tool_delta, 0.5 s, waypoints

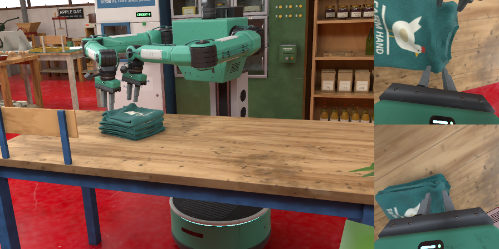R -359 402 1684, -11 99 11, -79 -15 59, 30. L -269 402 1801, -18 98 1, -79 -15 59, 30. Base. Camera 532, -1 29 96, 100 5 0

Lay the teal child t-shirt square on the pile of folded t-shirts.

R501496511518499499500 L496495511518500502500
